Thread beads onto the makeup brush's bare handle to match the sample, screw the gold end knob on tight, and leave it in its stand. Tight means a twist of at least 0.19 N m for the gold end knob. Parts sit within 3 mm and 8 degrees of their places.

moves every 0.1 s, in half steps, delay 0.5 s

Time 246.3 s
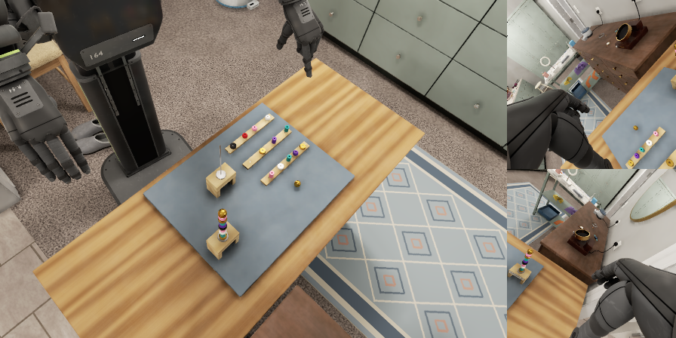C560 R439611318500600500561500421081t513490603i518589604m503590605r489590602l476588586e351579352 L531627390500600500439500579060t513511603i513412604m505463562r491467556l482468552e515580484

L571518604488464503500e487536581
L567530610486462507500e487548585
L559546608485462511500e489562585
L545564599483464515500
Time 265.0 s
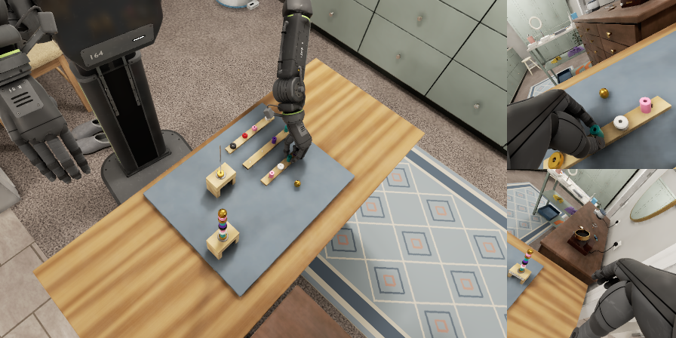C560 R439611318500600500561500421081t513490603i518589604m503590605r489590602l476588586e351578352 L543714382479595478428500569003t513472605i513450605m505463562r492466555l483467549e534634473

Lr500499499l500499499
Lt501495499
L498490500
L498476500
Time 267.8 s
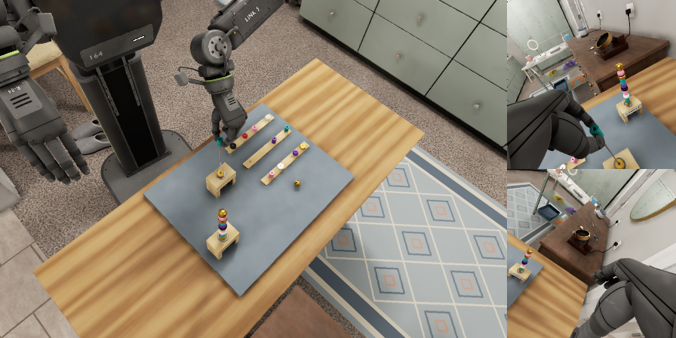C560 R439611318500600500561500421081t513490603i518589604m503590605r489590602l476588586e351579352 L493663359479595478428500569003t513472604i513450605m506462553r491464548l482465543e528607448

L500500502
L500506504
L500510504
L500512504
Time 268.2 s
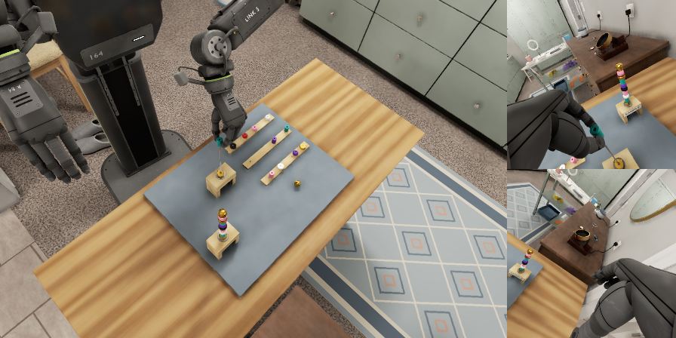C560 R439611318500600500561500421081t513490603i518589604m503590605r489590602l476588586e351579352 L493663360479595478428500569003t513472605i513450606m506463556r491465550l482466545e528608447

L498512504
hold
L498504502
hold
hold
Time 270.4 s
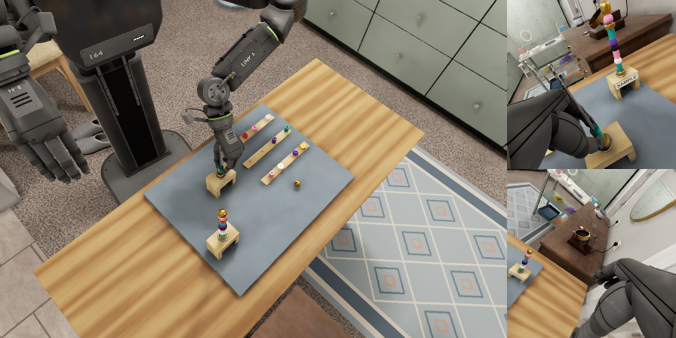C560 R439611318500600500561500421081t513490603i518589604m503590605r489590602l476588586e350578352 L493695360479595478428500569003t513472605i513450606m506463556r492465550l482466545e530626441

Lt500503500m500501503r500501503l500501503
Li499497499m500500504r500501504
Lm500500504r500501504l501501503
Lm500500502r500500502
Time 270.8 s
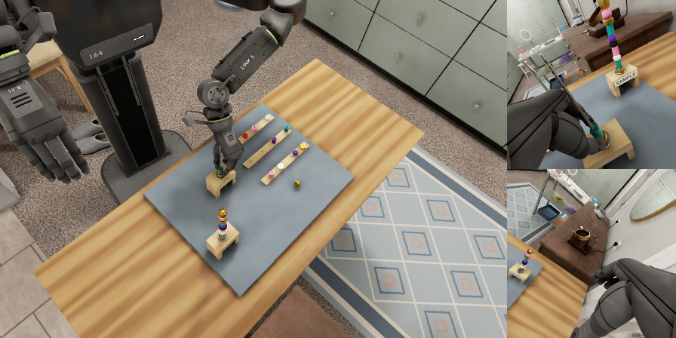C560 R439611318500600500561500421081t513490603i518589604m503590605r489590602l476588586e350578352 L493697360479595478428500569005t512473605i513448606m506463556r492465550l482466545e530627441

Lm499500502r500500502
Ll500500501
Li500501500l500500501
Lm500500501
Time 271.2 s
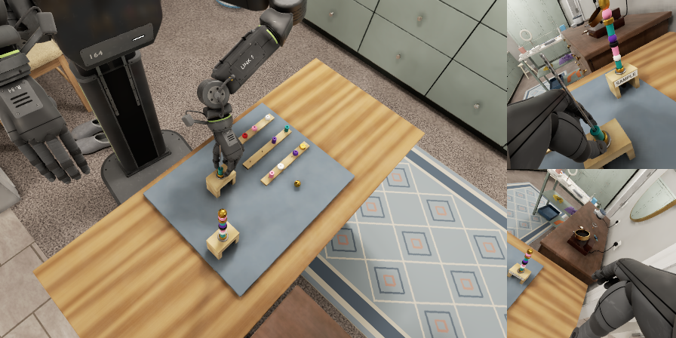C560 R439611318500600500561500421081t513490603i518589604m503590605r489590602l476588586e350578352 L493697360479595478428500569011t512477605i513444606m506464559r492466552l481467547e530627441

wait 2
L511496515
L524494531t500502500i500498500
L542494553t500503500i500497500
L553496573e524492589
L556504593
L553512607
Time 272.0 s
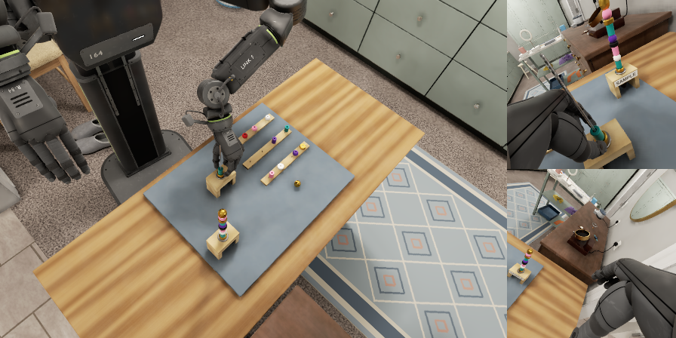C560 R439611318500600500561500421081t513490603i518589604m503590605r489590602l476588586e350578352 L493697360479595478428500569011t512478605i513444605m505464562r492466555l482467550e530627441

L548520615
L546524617
L546524615
L546524615e474530650
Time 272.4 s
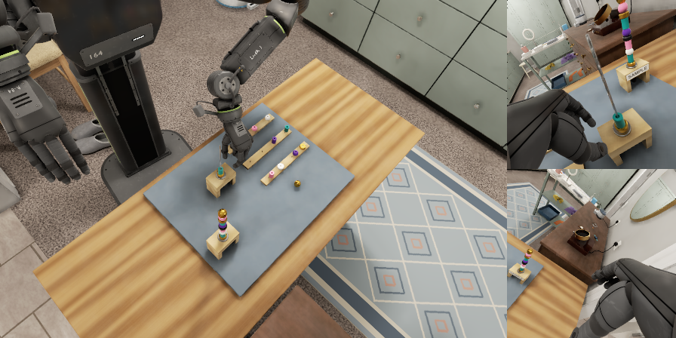C560 R439611318500600500561500421081t513490603i518589604m503590605r489590602l476588586e350578352 L499696367479595477428500569015t512480605i513441605m505464562r492466555l482467550e532626450

L546522615e460530651
L546522617
L546522615
L541522610
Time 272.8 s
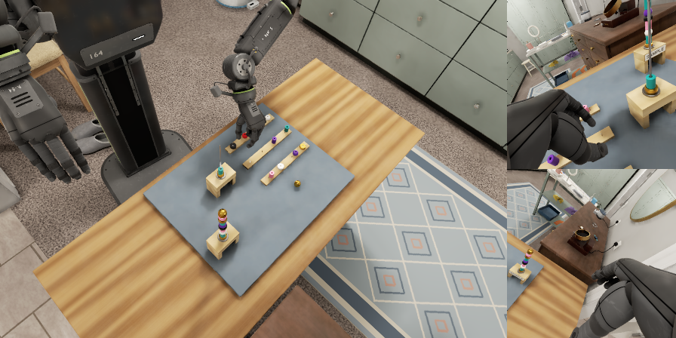C560 R439611318500600500561500421081t513490603i518589604m503590605r489590602l476588586e350578352 L509699387479595477428501569016t512481605i513441605m505464562r492466555l482467550e535628472

L534518590
L527512568
L515506539
hold
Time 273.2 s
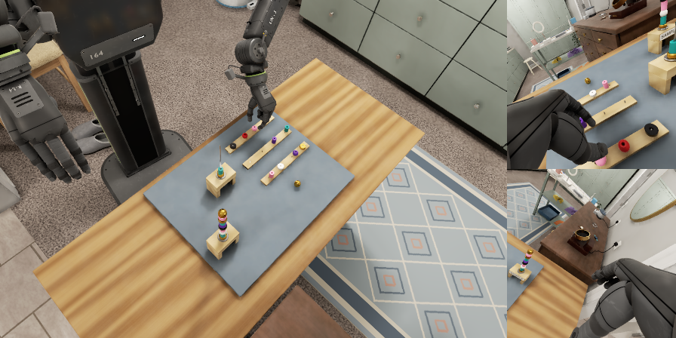C560 R439611318500600500561500421081t513490603i518589604m503590605r489590602l476588586e351579352 L517703407479595477428500569016t512481605i513441605m505464562r492466555l482467550e529633498

L500500504
hold
hold
hold
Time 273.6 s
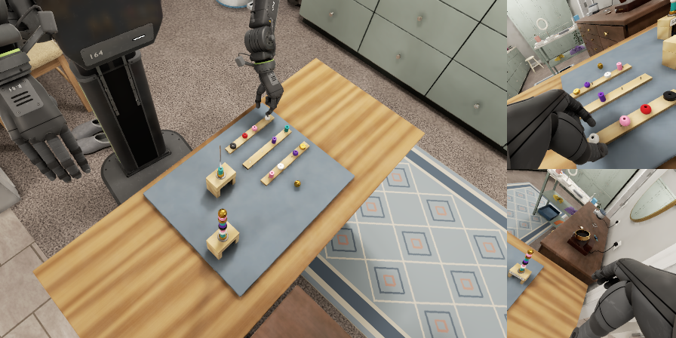C560 R439611319500600500561500421081t513490603i518589604m503590605r489590602l476588586e351579352 L523706422479595477428500569016t512481605i513441605m505464562r492466555l482467550e518634516

L510508495
L519520489
L525530486
L519534487
L512534493
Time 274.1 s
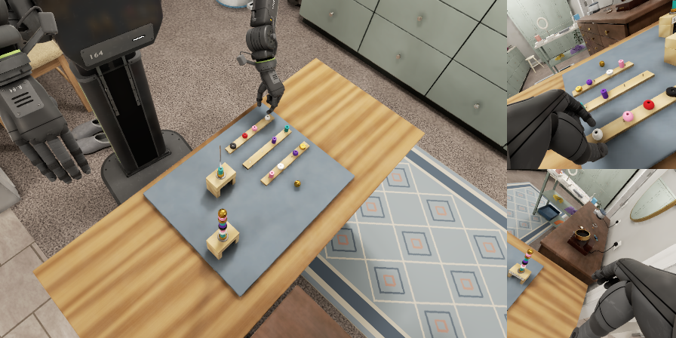C560 R439611318500600500561500421081t513490603i518589604m503590605r489590602l476588586e351579352 L523707423479595477428500569016t512481605i513441605m505464562r492466555l482467550e517634518

L504530498
L500518500
L496508500
hold
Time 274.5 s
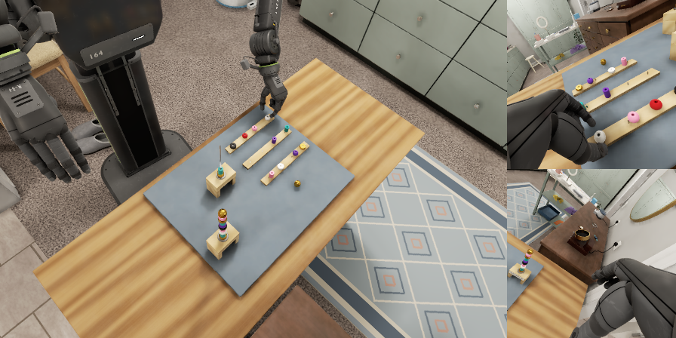C560 R439611318500600500561500421081t513490603i518589604m503590605r489590602l476588586e351579352 L526710421479595478428500569016t512481605i513441605m505464562r492466555l482467550e519634515

Lt500495500i500502500
Lt500493500i500505500
Lt500493499
Lt500494499i500505500
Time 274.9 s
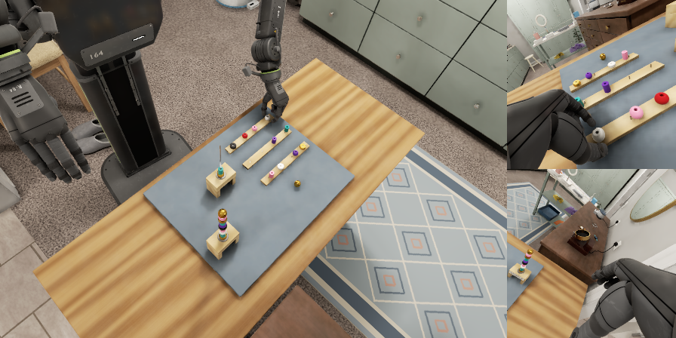C560 R439611318500600500561500421081t513490603i518589604m503590605r489590602l476588586e351579352 L528715420479595477428500569016t512481605i513441605m505464562r492466555l482467550e522634511

Lt500498500i500505500
Lt501500500i500505500
Lt500498499i500502499
Lt501492498i501506498m500500498r500500499l500500499
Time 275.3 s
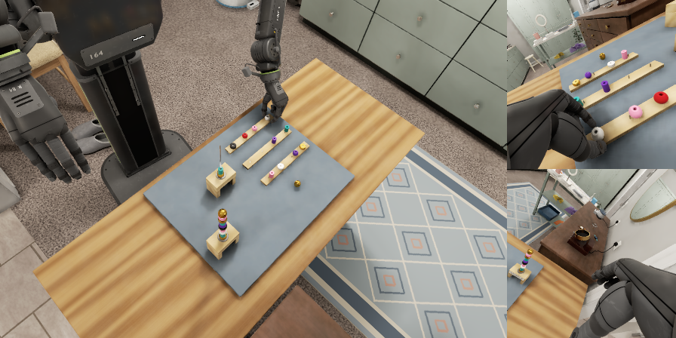C560 R439611318500600500561500421081t513490603i518589604m503590605r489590602l476588586e351579352 L527715420479595477428500569010t512476605i513444605m505464562r492466555l482467550e522635511

Lt500489497i501507497m500500497r500500497l501500498
hold
Li501508498m500500497l501500498
Lt501491497m500500497r500500498l501500498
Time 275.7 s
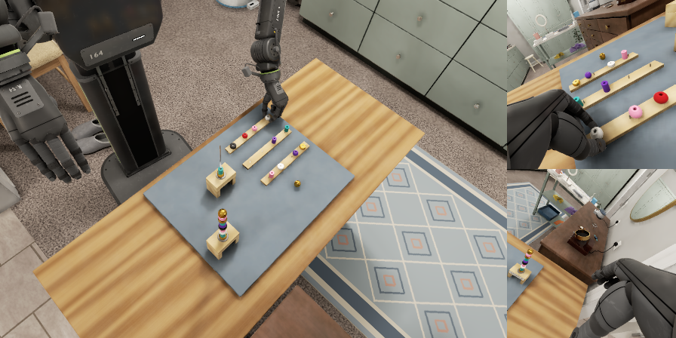C560 R439611318500600500561500421081t513490603i518589604m503590605r489590602l476588586e351579352 L527715420479595477428500569007t513475605i513448606m505464562r492466555l482467550e522635511

Lr500500498
Lm500500497r500500498l500500498
hold
L500490500m500500498r500500498l500500498
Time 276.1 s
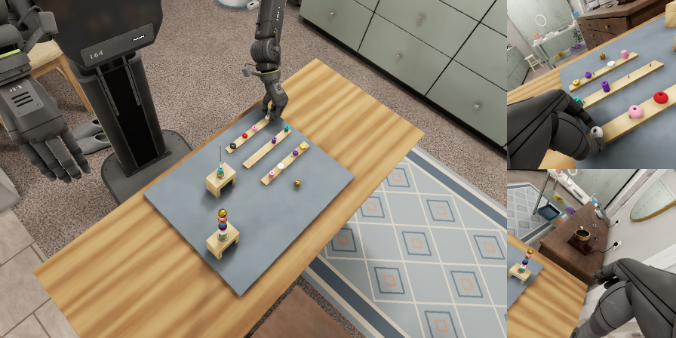C560 R439611318500600500561500421081t513490603i518589604m503590605r489590602l476588586e351579352 L527715420479595477428500569005t512473604i513448605m505463560r492466553l483467548e522635511

L500476500m500500498r500500498
L495460492
L487448481
L475438460t500491498m500499499r500499499l500499499
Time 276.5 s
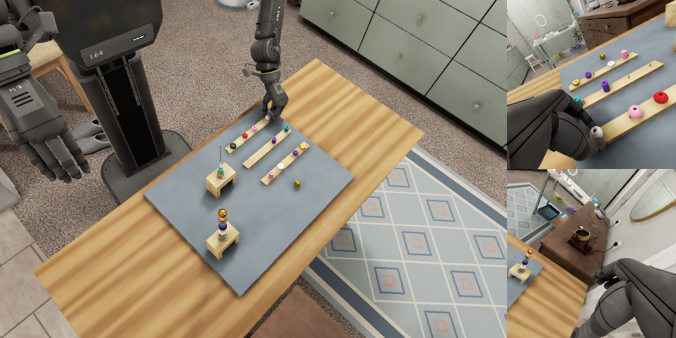C560 R439611318500600500561500421081t513490603i518589604m503590605r489590602l476588586e351579352 L527715420479595477428500569005t513473604i513448605m505463556r492467551l483467546e522635511

L464430436
L455424419
L450420409
L448420407m500500499r499499499l500499500
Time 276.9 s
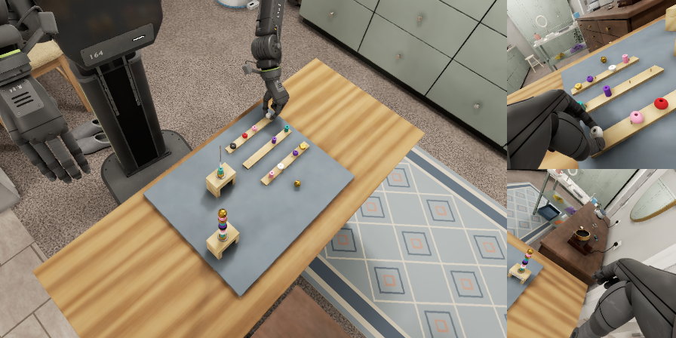C560 R439611318500600500561500421081t513490603i518589604m503590605r489590602l476588586e351579352 L527711420479595477428500569005t513473604i513448605m505463554r492467549l482467544e521634512

L450418407
L448418409
L448418409
L448420409e523458384
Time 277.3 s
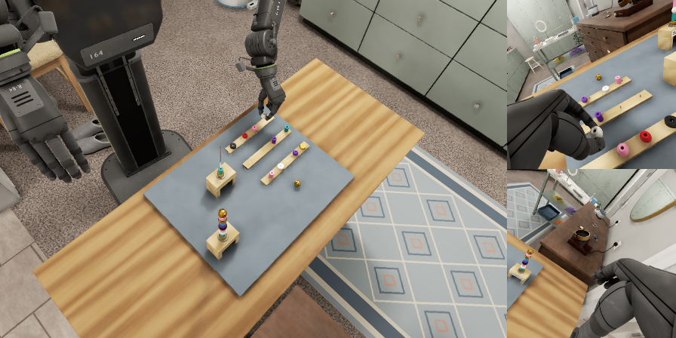C560 R439611318500600500561500421081t513490603i518589604m503590605r489590602l476588586e351579352 L522699409479595478428500569005t512473604i513448605m505462553r492466548l482466543e524633507

L450420409e515454385
L450420409e504450383
L450418409e497450388
L448426411e489454390
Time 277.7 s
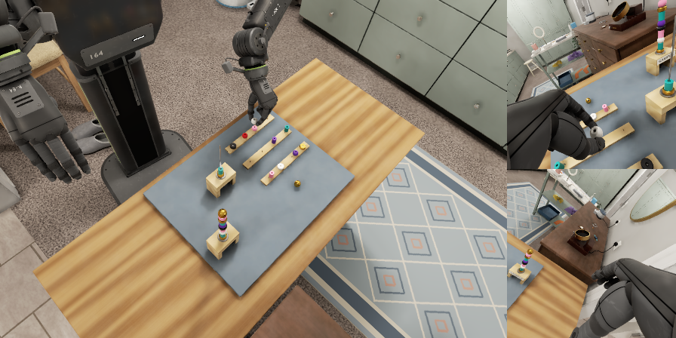C560 R439611318500600500561500421081t513490603i518589604m503590605r489590602l476588586e351579352 L513686393479595478428500569005t512473604i513448605m505462552r491465547l482465543e531630491

L447442417e483460397
L449464429
L454484445
L465496462
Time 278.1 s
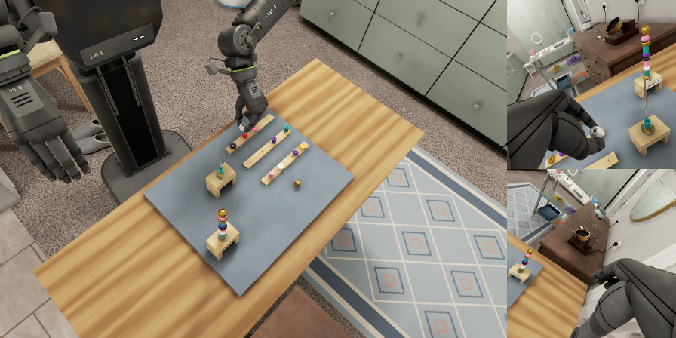C560 R439611318500600500561500421081t513490603i518589604m503590605r489590602l476588586e351578352 L505672377479595478428500569005t512473604i513448605m505462552r491465547l482465543e534623472

L481502481
hold
hold
hold
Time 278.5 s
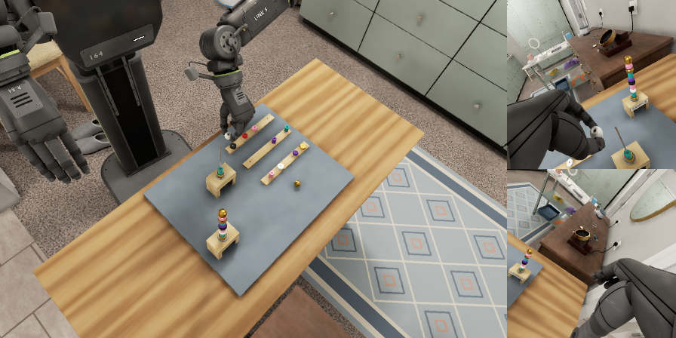C560 R439611318500600500561500421081t513490603i518589604m503590605r489590602l476588586e351579352 L497663363479595478428500569005t512473604i513448605m505462552r491465547l482465543e532616454

hold
hold
hold
hold
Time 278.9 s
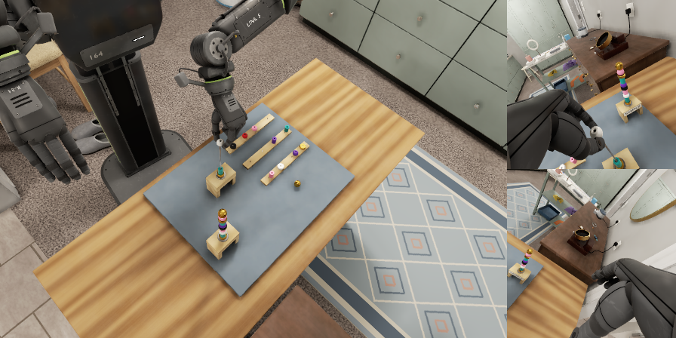C560 R439611318500600500561500421081t513490603i518589604m503590605r489590602l476588586e351579352 L493663359479595478428500569005t512473604i513448605m505462552r491465547l482465543e530615447

L500500504
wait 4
L498504502
L496508502
L496512502
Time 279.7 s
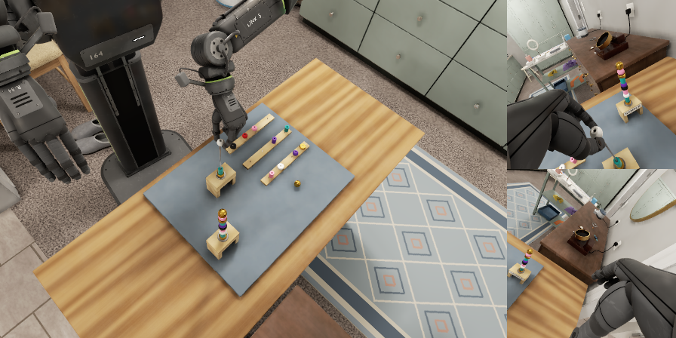C560 R439611318500600500561500421081t513490603i518589604m503590605r489590602l476588586e351579352 L493664360479595477428500569005t512473604i513448605m505462552r491465547l482465543e530615448

L496512502
L498510502
hold
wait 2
L500520502
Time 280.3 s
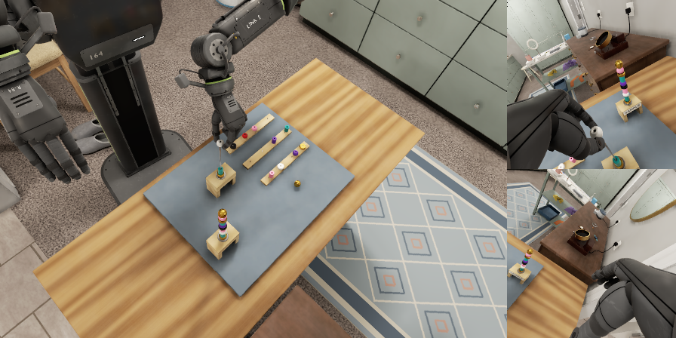C560 R439611318500600500561500421081t513490603i518589604m503590605r489590602l476588586e351579352 L493665360479595478428500569005t512473604i513448605m505462552r491465547l482465543e530616447

L500544502
L500574502e503534492
L498592502e501546486
L498602504e499552484
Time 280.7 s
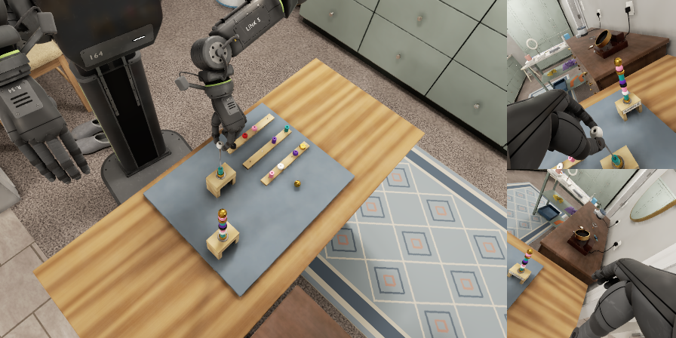C560 R439611318500600500561500421081t513490603i518589604m503590605r489590602l476588586e351579352 L493666360479595478428500569005t512473604i513448605m505462552r491465547l482465543e530617447

L498598504e499556486
L498576502e499544490
L498552502t500494498i501507498r500499500
L498528502t500498499i500502499
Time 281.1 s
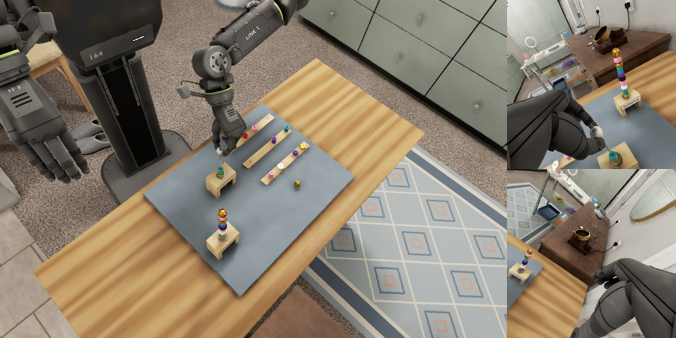C560 R439611318500600500561500421081t513490603i518589604m503590605r489590602l476588586e351579352 L493672360479595478428500569005t512473604i513448605m505462552r491465547l482465543e531620446

Lt500501500i500499500r500501500
Lt500501500i500499500r500501500
Lt500502500i500498500
Lt500502500i500498500
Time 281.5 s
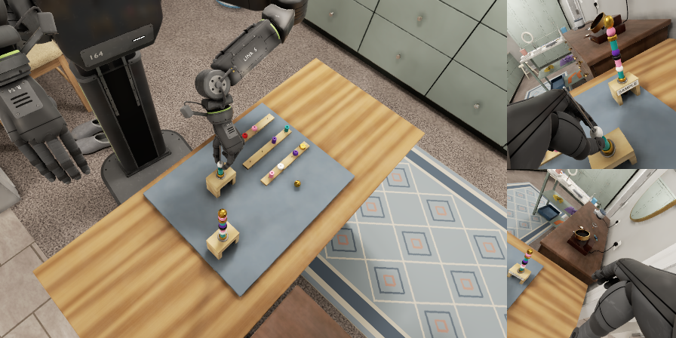C560 R439611318500600500561500421081t513490603i518589604m503590605r489590602l476588586e351579352 L493690360479595478428500569005t512473604i513448605m505462552r491465547l482465543e531628444

Lt500505500i500496500m500500501r500500501l500500501
Lm500501505l500501503
Lm500502506r500501505
Lm500501506r500501504l501502503
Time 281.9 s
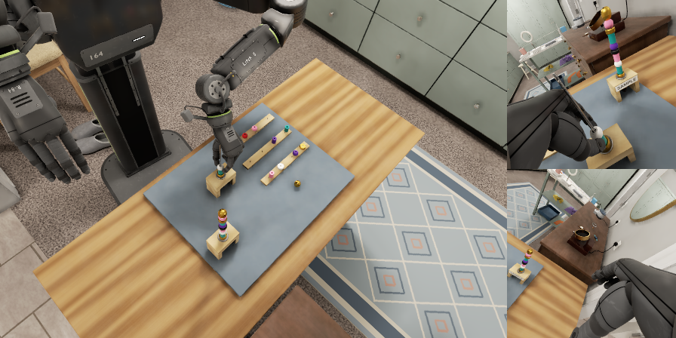C560 R439611318500600500561500421081t513490603i518589604m503590605r489590602l476588586e351579352 L493692360479595478428500569008t512474604i513447605m505462552r491465548l482465543e531631444

Lm500500504l501501503
Lm500499503r500500502l501501502
Lm500500502
Lm500500502r500500502l500500502
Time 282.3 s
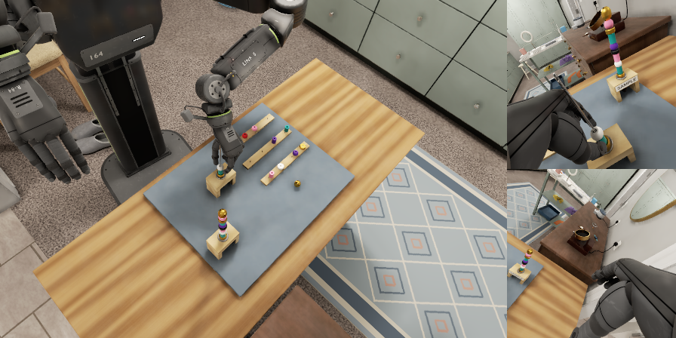C560 R439611318500600500561500421081t513490603i518589604m503590605r489590602l476588586e351579352 L493692360479595478428500569014t512479604i513443605m505463555r491465549l482466545e531631444

Lr500500502
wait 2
L511496515
L526494528t501499500i500502500
L551498545i500501500
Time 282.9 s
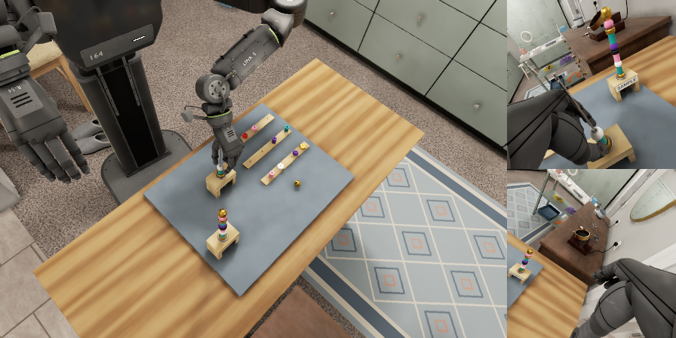C560 R439611318500600500561500421081t513490603i518589604m503590605r489590602l476588586e351579352 L493692360479595478428500569014t512480604i513442606m505464561r492466553l482468548e531631444

L569508550t500499500e519496577
L589526542e515502575
L600544530
L603558519
L601560515
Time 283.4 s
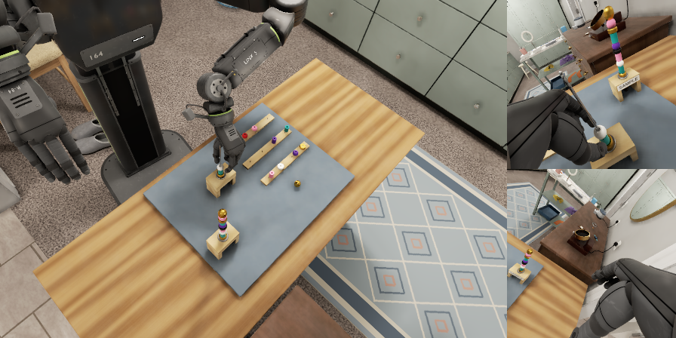C560 R439611318500600500561500421081t513490603i518589604m503590605r489590602l476588586e351579352 L495692361479595477428500569014t512480604i513442606m505464562r492466555l482467550e531630446

L583550513
L563536510
L537520508
hold
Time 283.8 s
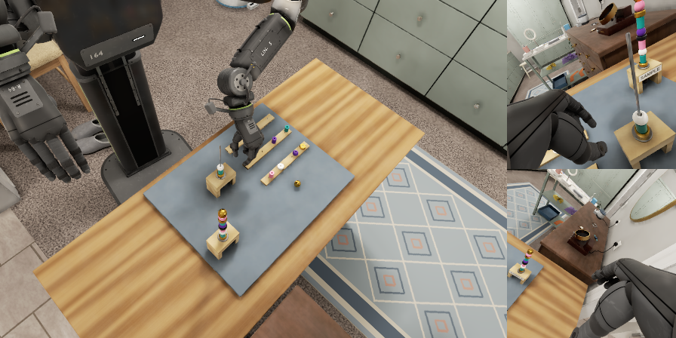C560 R439611319500600500561500421081t513490603i518589604m503590605r489590602l476588586e351579352 L508695368479595477428500569013t513479604i513443606m505464562r492466555l482467550e534631458

hold
hold
hold
hold
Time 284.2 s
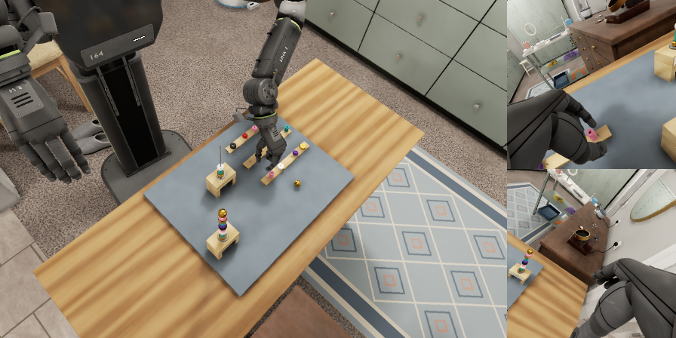C560 R439611318500600500561500421081t513490603i518589604m503590605r489590602l476588586e351579352 L522704370478595478428500569013t513479604i513443606m505464562r492466555l482467550e535634464

hold
L496498500
hold
hold
L498498500
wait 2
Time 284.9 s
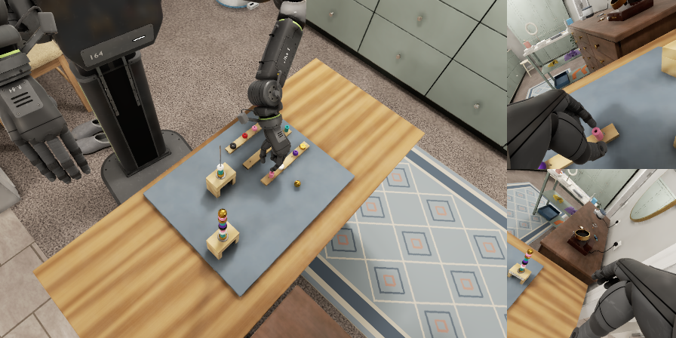C560 R439611318500600500561500421081t513490603i518589604m503590605r489590602l476588586e351579352 L525706370479595478428500569013t513479604i513443606m505464562r492466555l482467550e535635465

L512508493
L523518488e499500482
L525530486
L521532489
L510534493
L504530500
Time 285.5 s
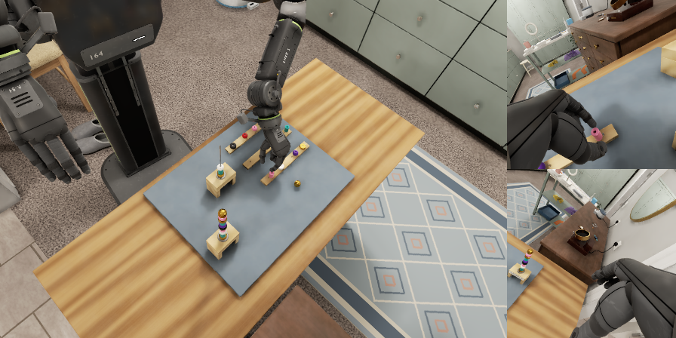C560 R439611318500600500561500421081t513490603i518589604m503590605r489590602l476588586e351579352 L525706370479595478428500569013t513479604i513443606m505464562r492466555l482467550e534635464

L498522502
hold
hold
Lt500498500i500503500
